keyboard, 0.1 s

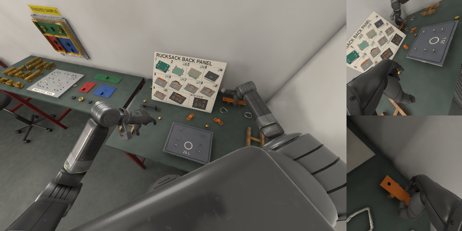R 422 598 533, 20 98 -6, 29 0 96, 17, tips 17 24 107, 17 68 108, 6 44 66, -10 40 59, -21 40 53. L -133 508 277, 0 100 0, -79 0 -61, 55, tips 15 1 125, 15 -94 126, 6 -44 74, -10 -40 66, -21 -39 59. Base. Head -23 55. Camera 1464, 0 82 57, 100 0 0

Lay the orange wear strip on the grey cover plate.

R> d1 r12 q1 x15 L> x1
